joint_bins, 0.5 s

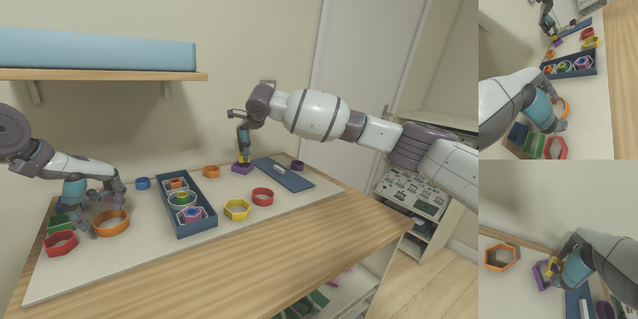R joints 127 36 -81 81 57 -82 59, 952 -188 965, -1 -1 -100, 97 -25 0, 23, tips 21 28 153, 22 88 155, 8 56 79. L joints 116 64 -66 103 99 -70 -16, 746 290 965, 0 0 -100, -59 80 0, 35, tips 21 -20 153, 22 -95 155, 9 -55 92. Torso joints 291. Base. Camera 253 195 1288, 81 -42 -40, -45 -89 4

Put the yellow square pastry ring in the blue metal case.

128 100 127 130 127 124 136 17 128 128 128 128 128 128 128 128 128 122 132 133 93 160 106 50 74 128 128 128 128 128 128 128 128 128 129 128 128 128
